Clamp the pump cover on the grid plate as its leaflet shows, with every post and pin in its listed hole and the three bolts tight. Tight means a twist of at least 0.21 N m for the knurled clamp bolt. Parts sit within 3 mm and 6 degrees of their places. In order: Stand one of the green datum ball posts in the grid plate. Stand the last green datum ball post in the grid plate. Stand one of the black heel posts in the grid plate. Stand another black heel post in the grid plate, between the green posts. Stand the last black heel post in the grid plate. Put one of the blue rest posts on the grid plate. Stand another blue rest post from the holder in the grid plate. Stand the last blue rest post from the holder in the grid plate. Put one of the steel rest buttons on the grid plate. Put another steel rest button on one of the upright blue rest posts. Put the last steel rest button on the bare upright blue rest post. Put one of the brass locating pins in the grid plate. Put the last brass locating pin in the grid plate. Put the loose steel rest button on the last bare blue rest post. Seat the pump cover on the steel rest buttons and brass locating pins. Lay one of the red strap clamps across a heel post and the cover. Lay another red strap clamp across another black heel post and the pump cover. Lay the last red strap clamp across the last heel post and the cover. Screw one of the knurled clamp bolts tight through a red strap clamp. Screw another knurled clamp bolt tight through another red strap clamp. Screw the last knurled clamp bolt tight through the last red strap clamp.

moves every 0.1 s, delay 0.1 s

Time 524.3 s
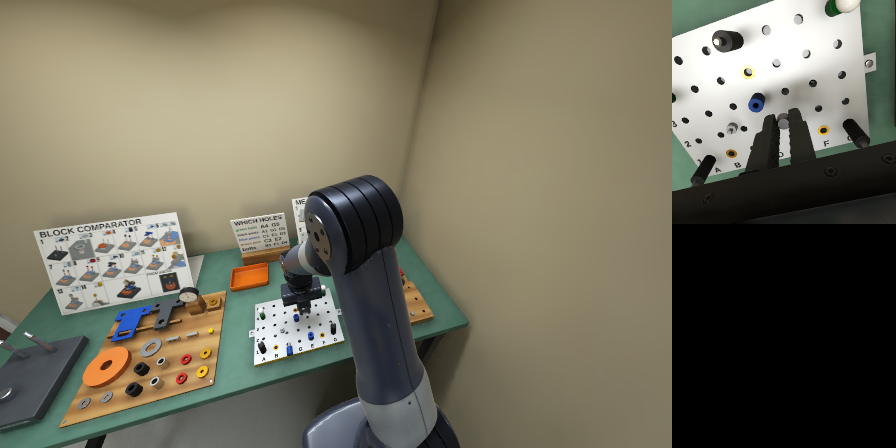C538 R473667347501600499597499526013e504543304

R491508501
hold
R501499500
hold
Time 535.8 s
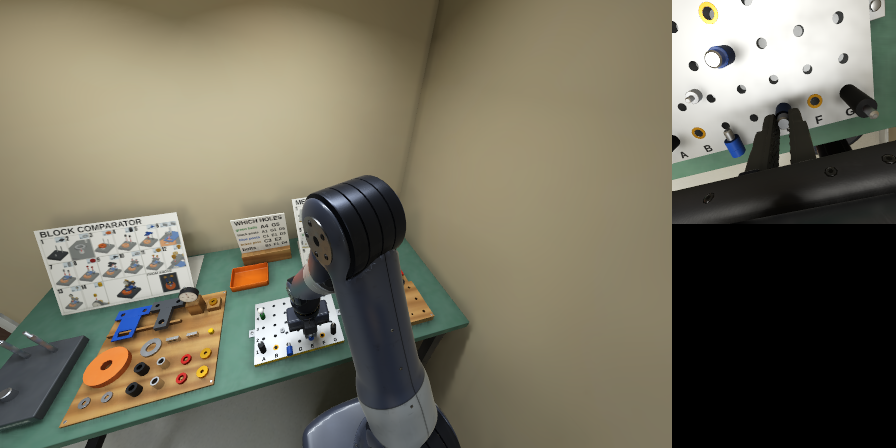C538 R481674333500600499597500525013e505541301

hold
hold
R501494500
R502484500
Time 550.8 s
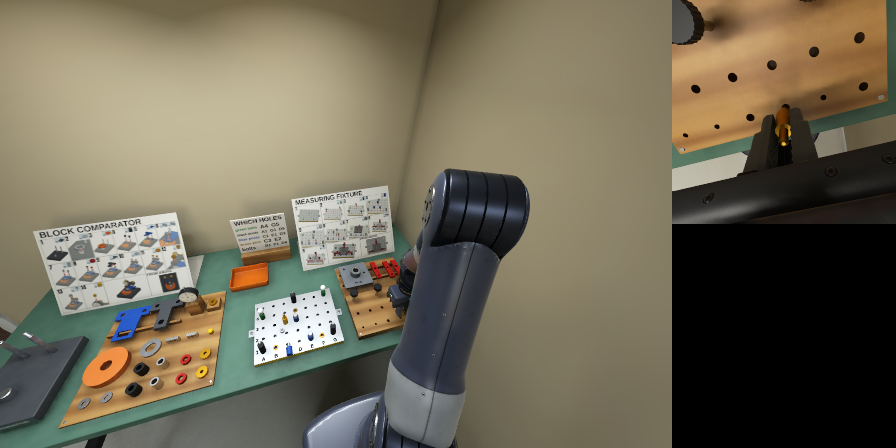C538 R552670349499600499597501525015e541541306

R459480495
R452491494
R448498494
R448500494
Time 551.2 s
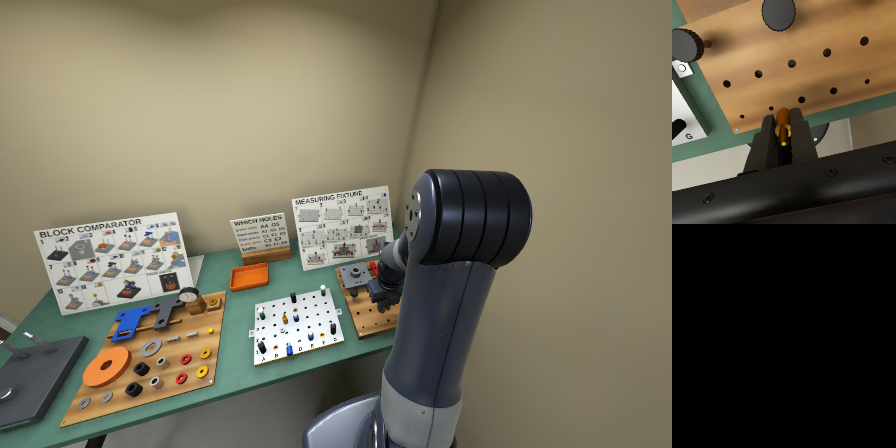C538 R534663347500600499597500526015e532536297

R448501494
R447501495
R446502495
R447502495
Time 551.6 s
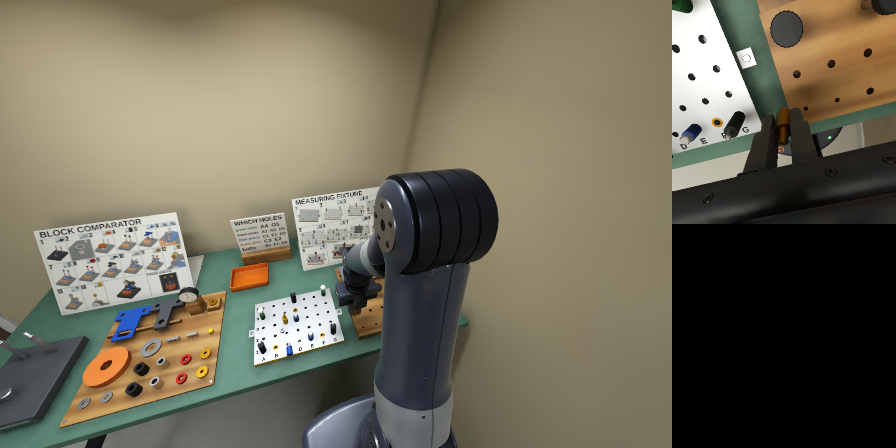C538 R511663345500600499597500526015e524536296

R447502494
R448503494
R450508495
R457515496
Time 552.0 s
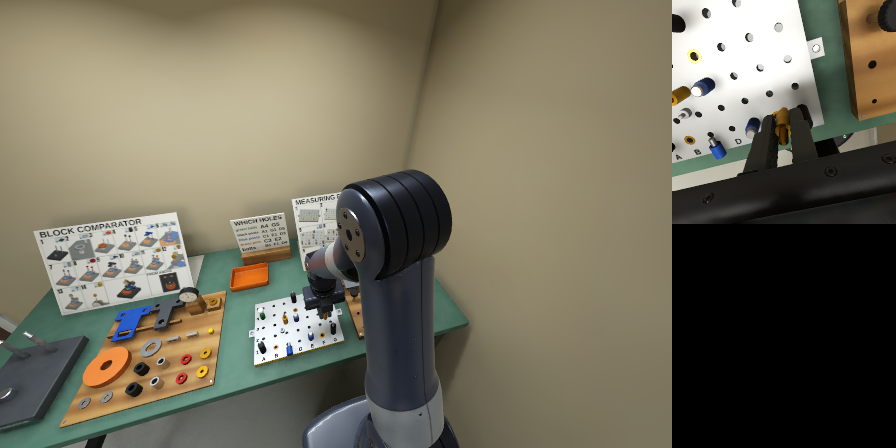C538 R489664342501600499597500526015e514538297

R472520497
R486520499
R496513500
hold
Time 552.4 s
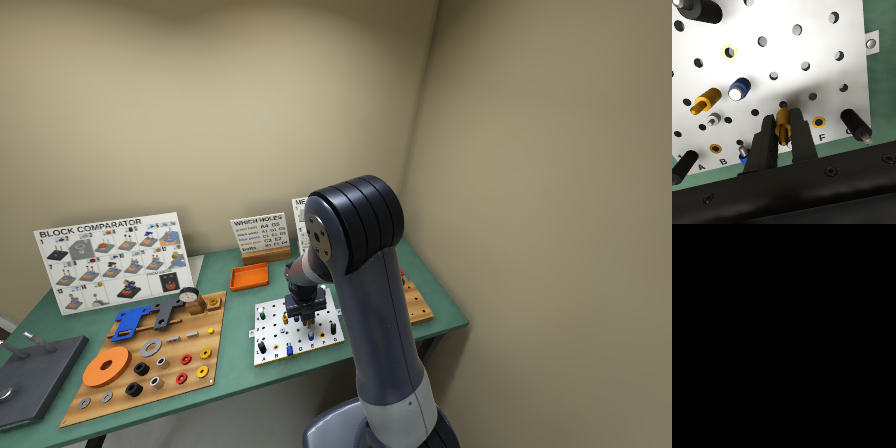C538 R478672341500600499597500526015e505542303

hold
R500499499
hold
R501501500
R501503501
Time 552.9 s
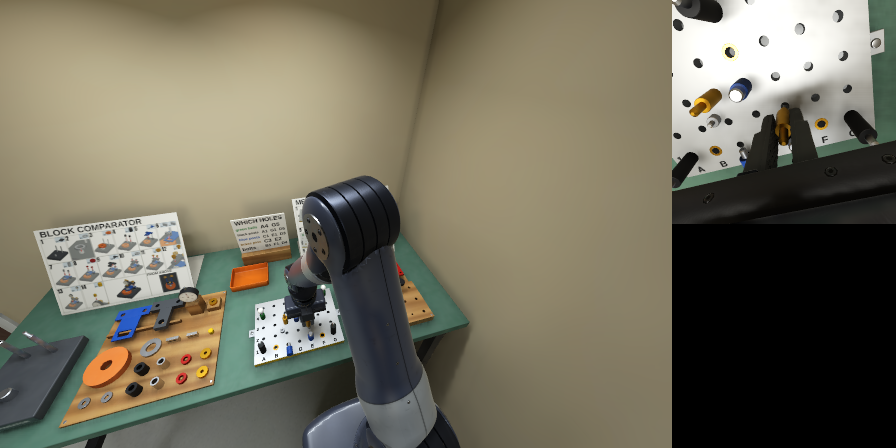C538 R478673341500600499597500526015e504543304

R501504500
R501504500
R501504499
R501504500
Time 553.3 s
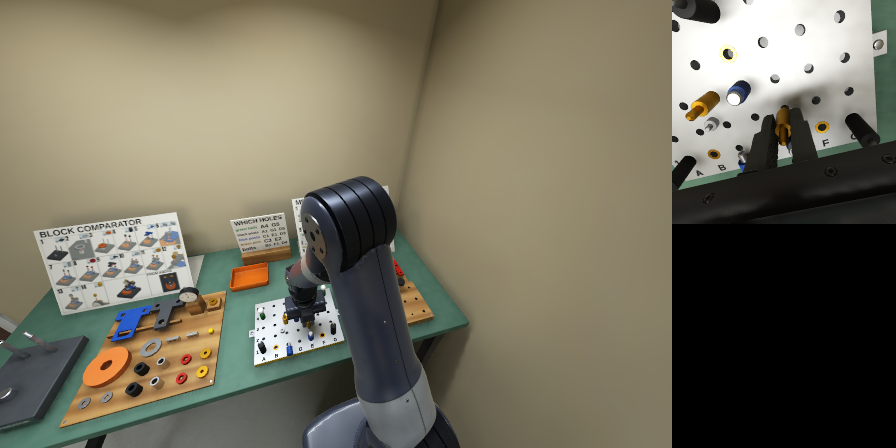C538 R478675341500600499597500526015e504544305

R501505499
R500506499
R500506499
R500505499
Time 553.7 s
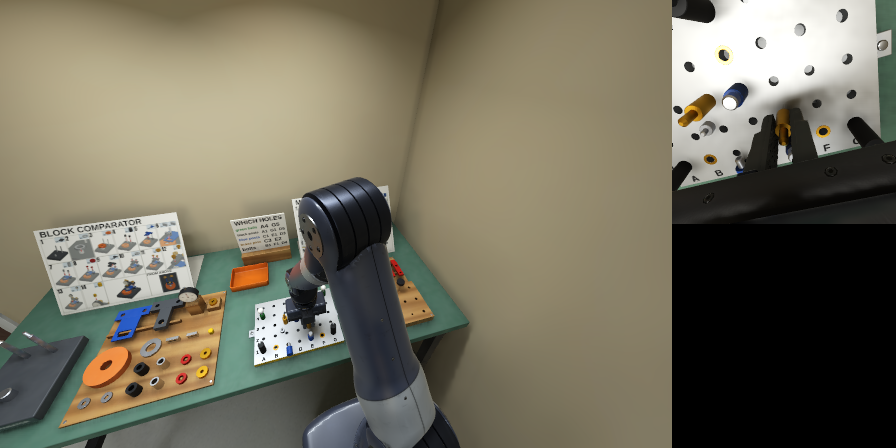C538 R478677341500600499597500526015e503545306

hold
hold
R500501499500500500510
R500501499500500500506
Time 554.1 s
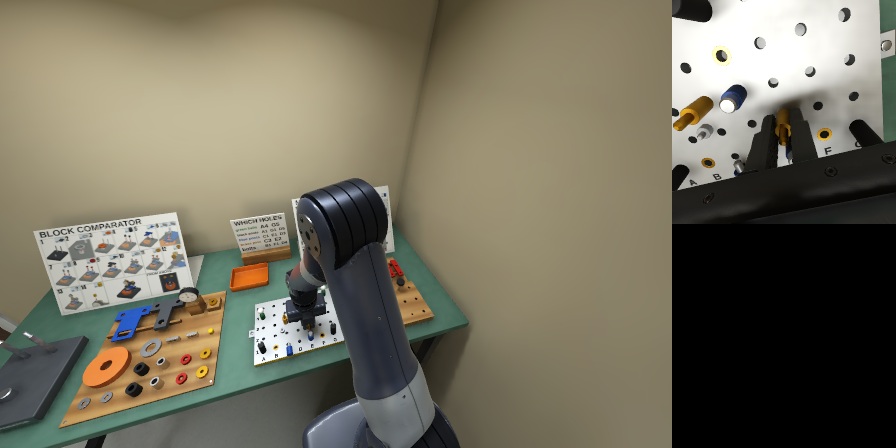C538 R478678341500600499597500526015e502545307

hold
R501499500
R501497500
R501489500
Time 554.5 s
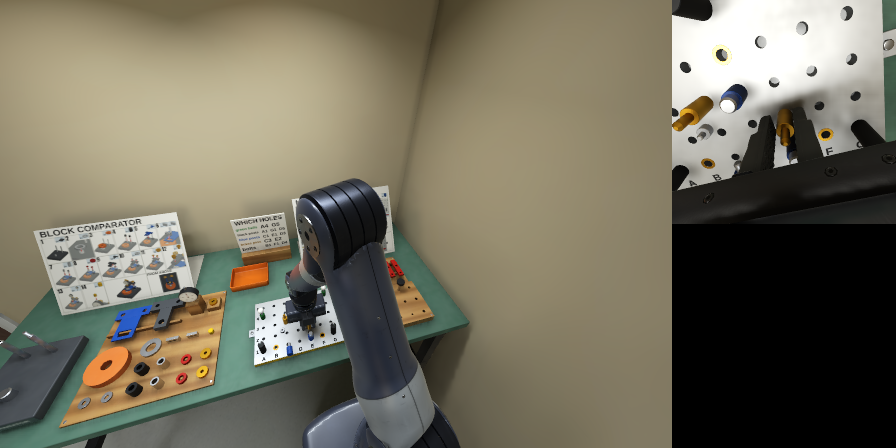C538 R478678341500600499597500526021e502546307

R501480500
R501474500501495501500
R500473500503488501513
R500480499506479501500
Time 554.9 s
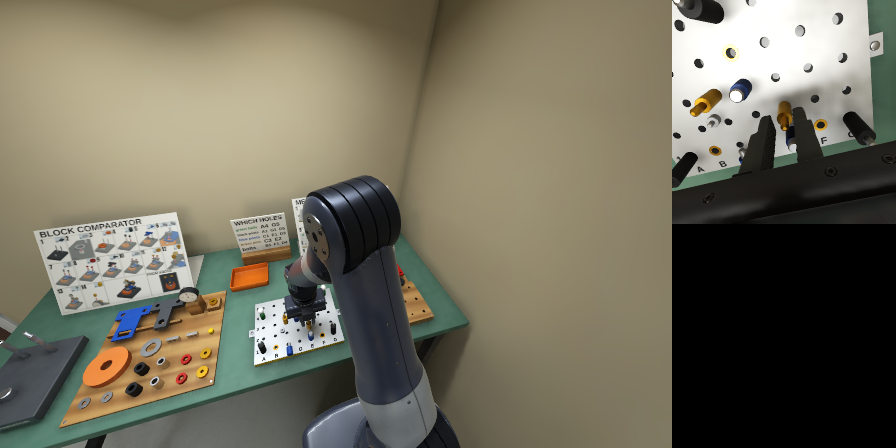C538 R478671341500600500596500528021e505542302

R499487497508472500500
R497493495509469499500
R496496494509469499500
R496498493509469498500
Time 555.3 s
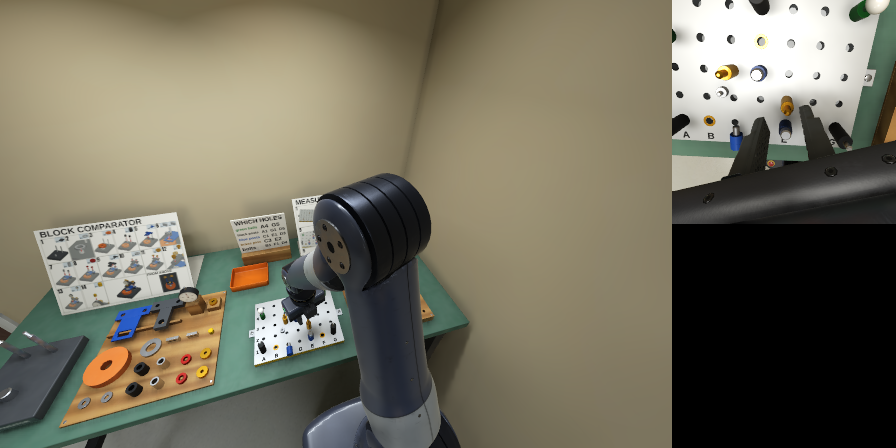C538 R477665340497599510578496562034e509538294

R496499492510469497500
R495501492510469496500
R495501492510469495500
R496502493511470494500
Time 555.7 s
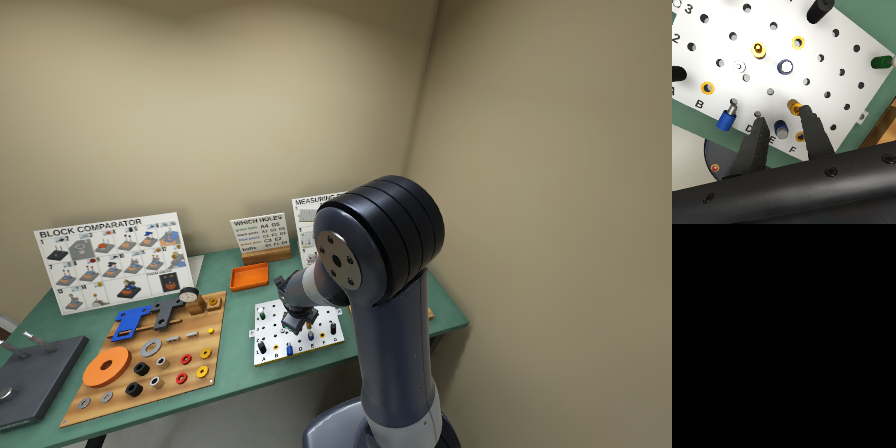C538 R475664337494597523541482589034e510536290

R496501493511470493500
R495501493511470492500
R495501493512471492500
R496502492512471491500
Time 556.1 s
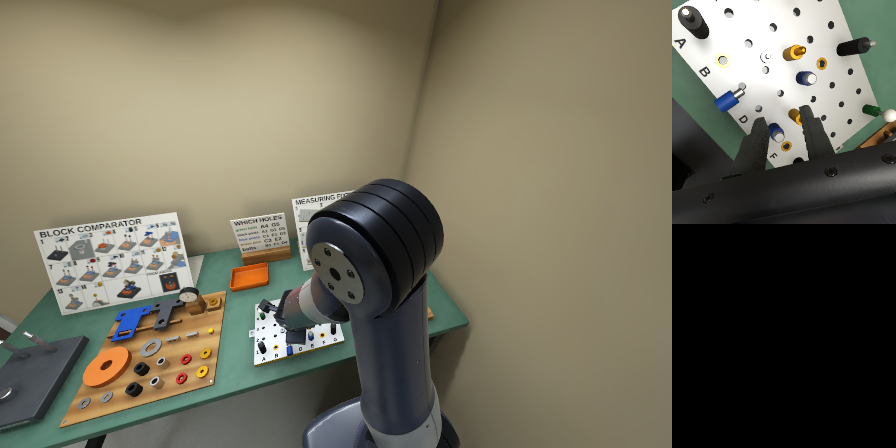C538 R473665334490593535495465594034e508536287

R496502492512471489500
R495501493513471488500
R495501493513472488500
R495501493513473487500
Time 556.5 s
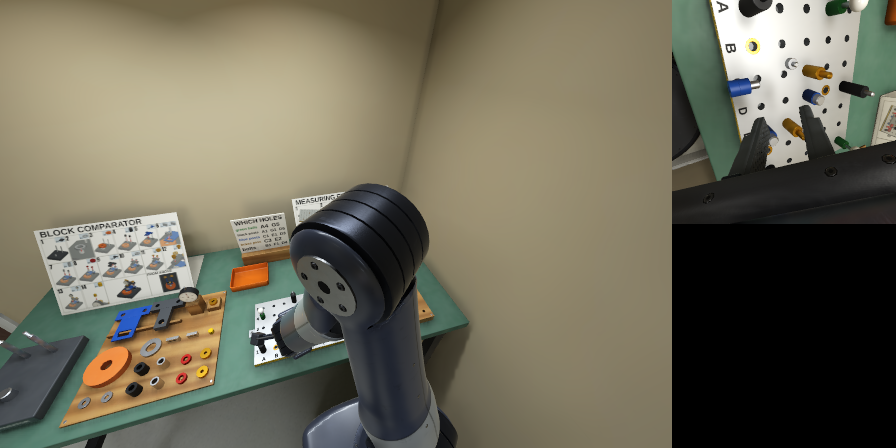C538 R471666331487588546451454574034e505536285

R495501493514473486500
R496501493514474485500
R496502493514475484500
R495502492514476483500
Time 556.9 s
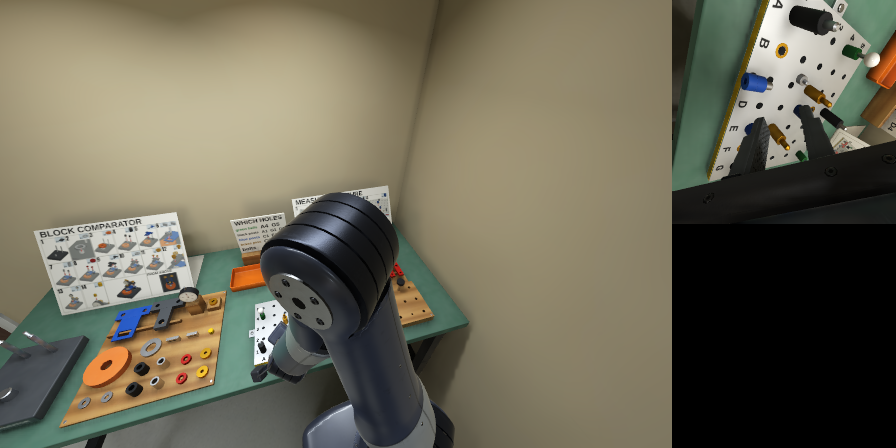C538 R469667328484580557418457537034e499538283

R495502493514476483500
R496503493514477482500
R497504493514478482500
R497505494513481483500
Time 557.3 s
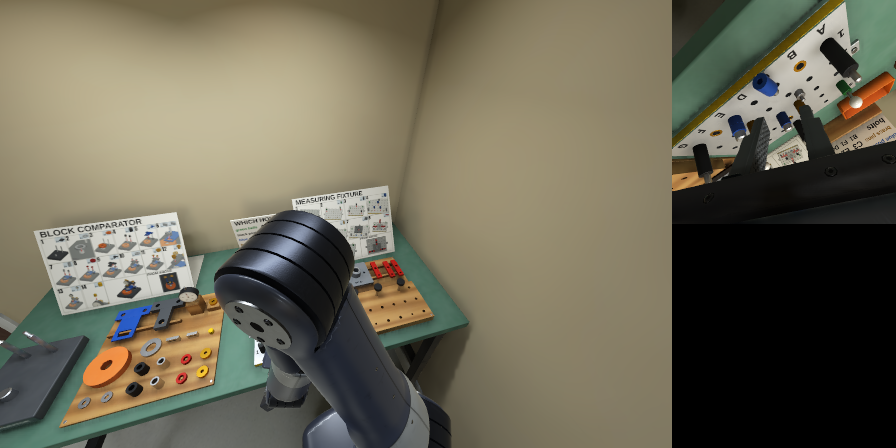C538 R467668325481572567403477497034e489542281

R498507496511485486500
R499505498506491492500
R501501500502497498500
hold
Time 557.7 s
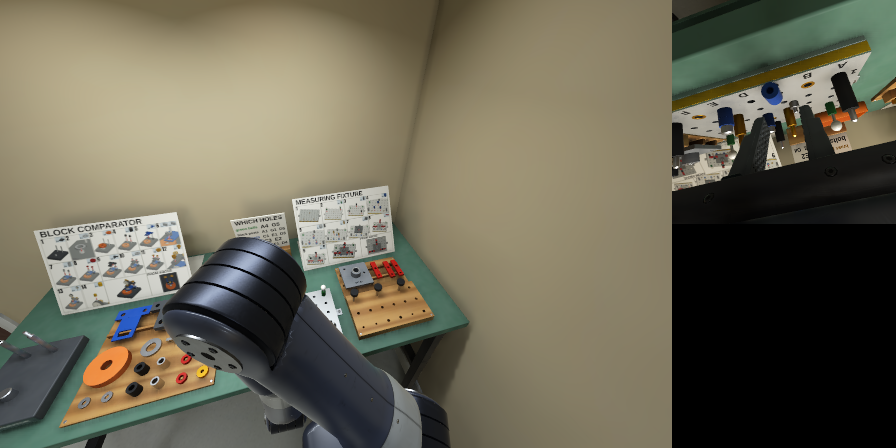C538 R466671323479565573404500473034e479548280

R501500500500500500500
hold
R501501500
R503508501499502500500
R504515503499504500500
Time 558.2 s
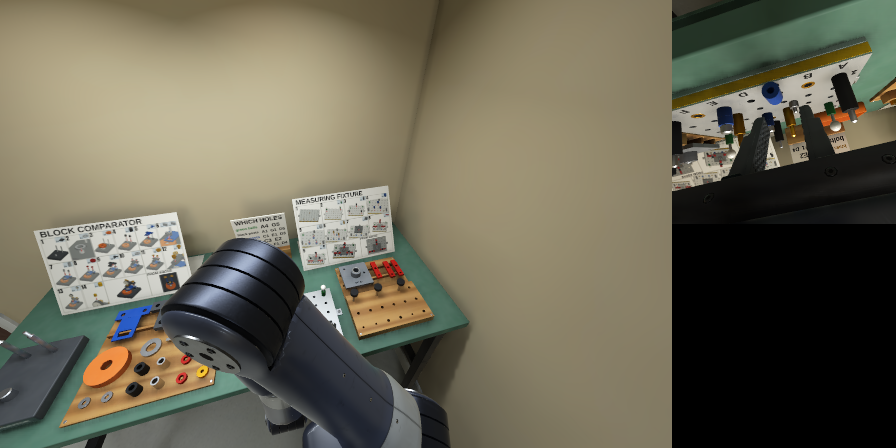C538 R465671323479565573404500472034e478548280

R502516502
R501514501
R501509500
R502504500
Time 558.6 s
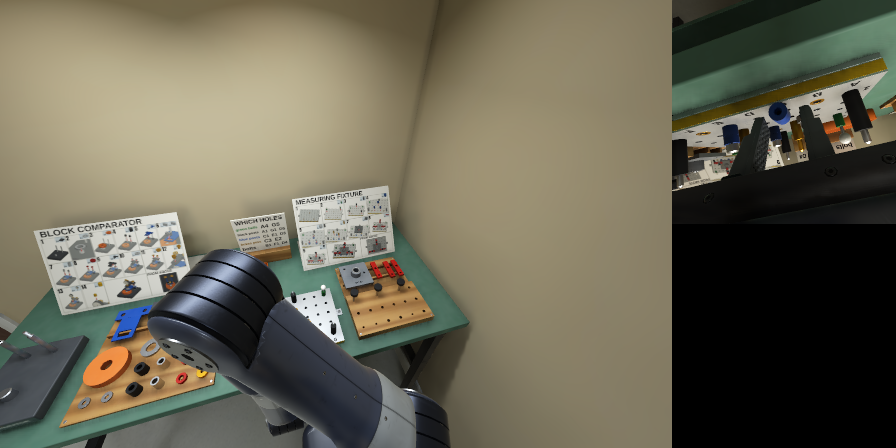C538 R466677323482565573403500475034e471554282

hold
R501500500
R500500500500500500466
hold
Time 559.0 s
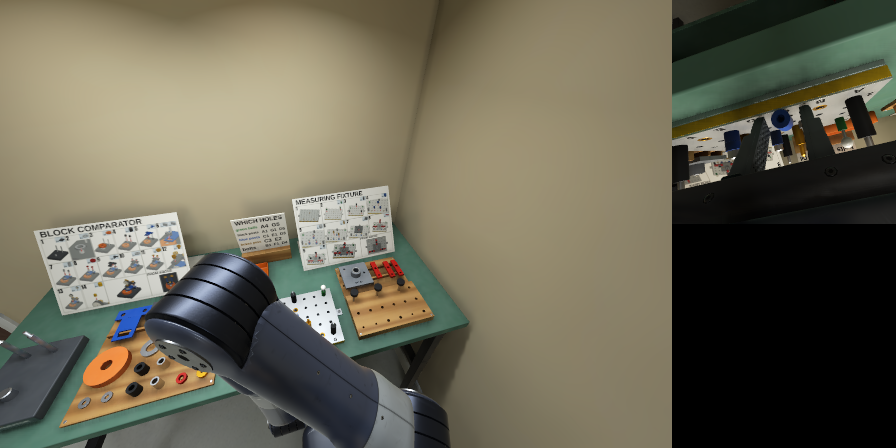C538 R466678323482565573403500476034e470555283

hold
hold
hold
hold
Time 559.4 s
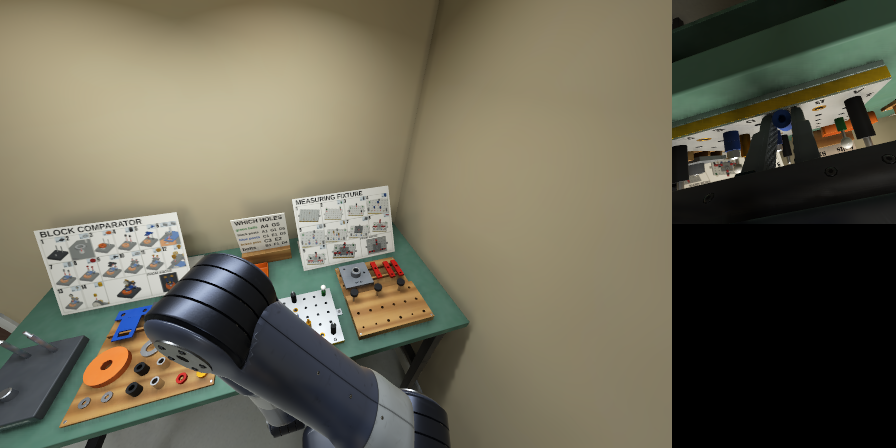C538 R466678323482565573403500476017e469556282

hold
hold
R502499500
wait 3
R501495500499505505500
R502490500497510510500
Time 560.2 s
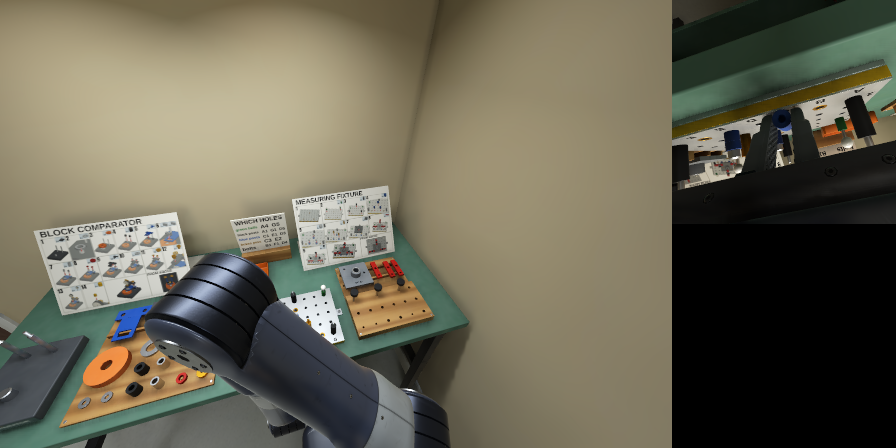C538 R466678323482565573403500476017e470555283

R502491501495515515500
R501494501493520520500
R501496501493523523500
R501496501493524523500
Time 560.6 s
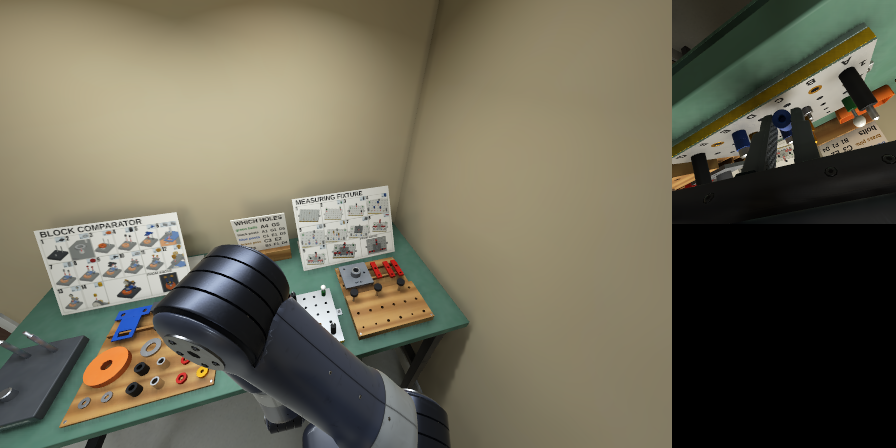C538 R467675324483567573402478498017e475551282

R501496501493523522500
R501497501494523522500
R501497501494524522500
R500497501494524522500
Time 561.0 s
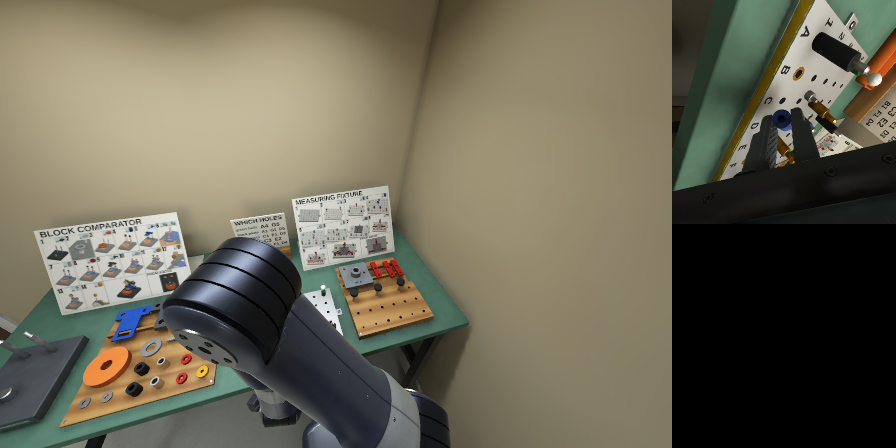C538 R467674324486568572421448534017e478549281

R500497502494524522500
R500497502494524522500
R500496502495525523500
R500497502495524522500
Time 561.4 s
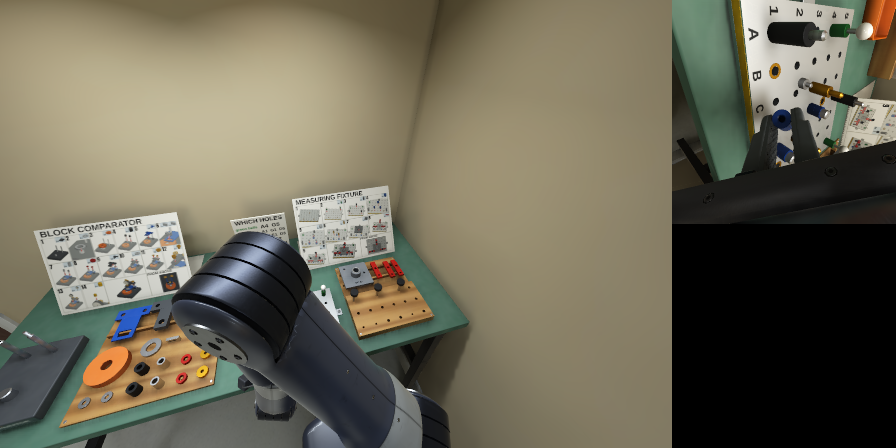C538 R466673324489571570460433562017e481547281

R500498503495525522500
R501498503495525522500
R500498502496525522500
R500498502496525521500
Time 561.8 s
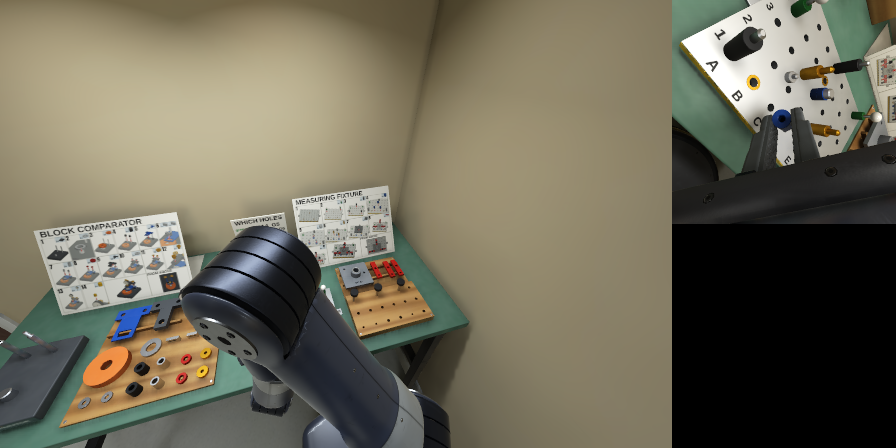C538 R466672325492572569509432573017e483545282

R499498503496525521500
R500498503497526521500
R500499503497526521500
R499499503497525521500
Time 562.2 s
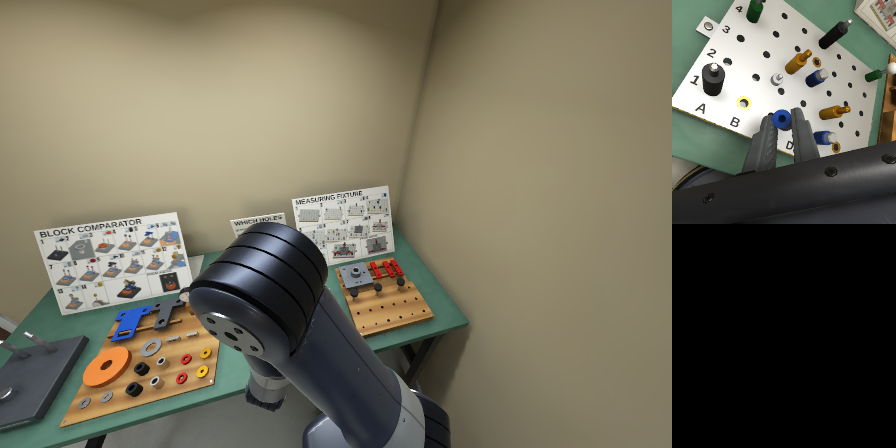C538 R465671327495574567556446563017e484545282

R499499503497526521500
R500500503497526521500
R500501503498525520500
R500502502498525520500
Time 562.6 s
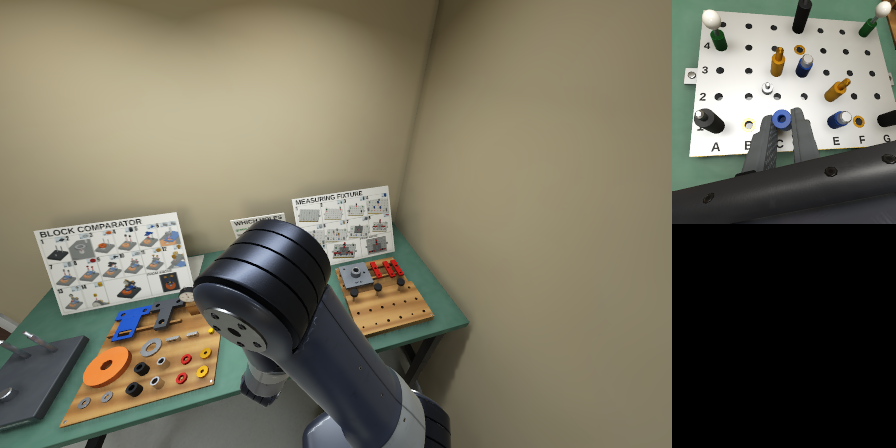C538 R465671328498575566589471536017e485544283

R500503501499523518500
R501505501499519515500
R501504501499511509500
R501501501500504503500
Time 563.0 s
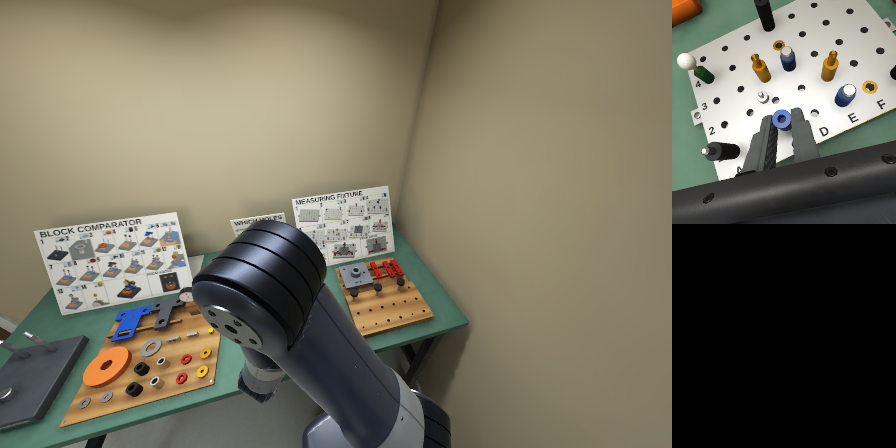C538 R464673328500576565600497503017e483545284

R501499500
hold
hold
R501502499
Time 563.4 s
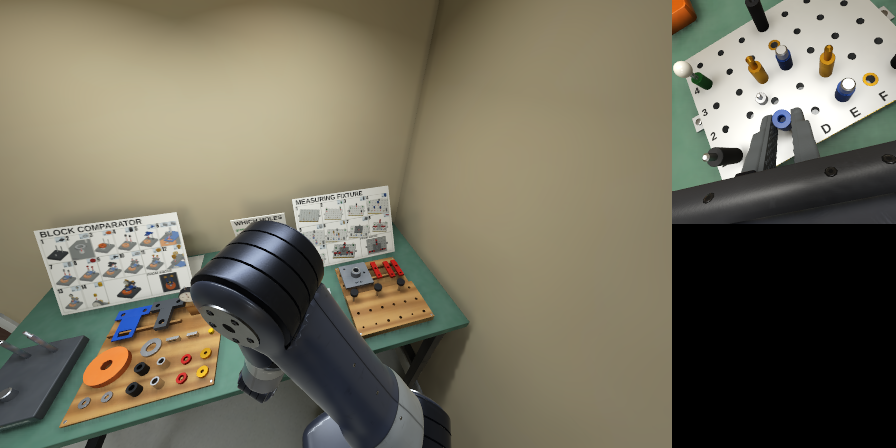C538 R464673329501576565600500499017e483546284

R500504499
R500504499
R501504500499500500500
R501504500
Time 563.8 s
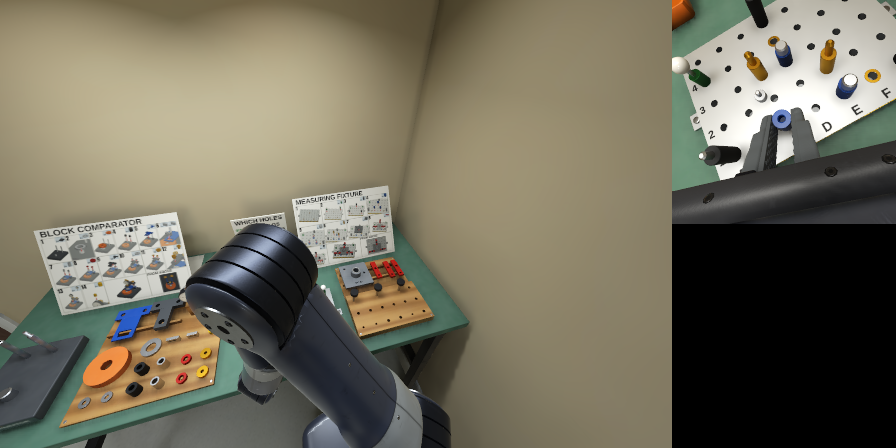C538 R464675328501576565600499499017e481547284

R501504500
R501505499
R501507499
R501509499
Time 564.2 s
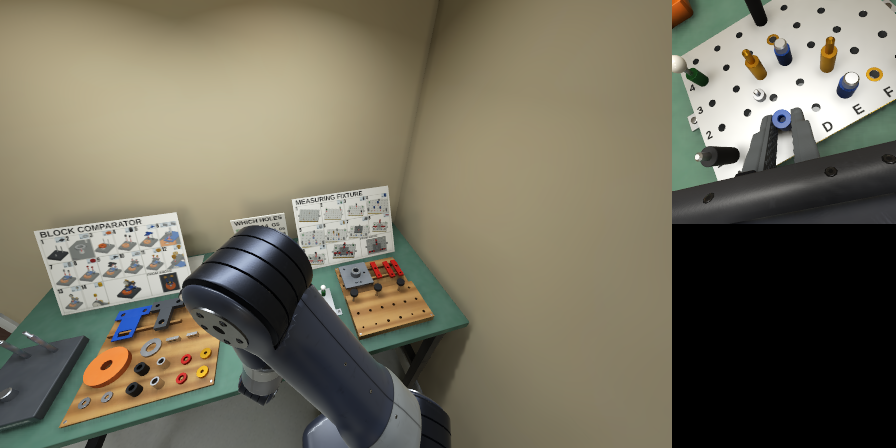C538 R464676328501576565600500499017e480548285

R501507499
R501503499
hold
hold
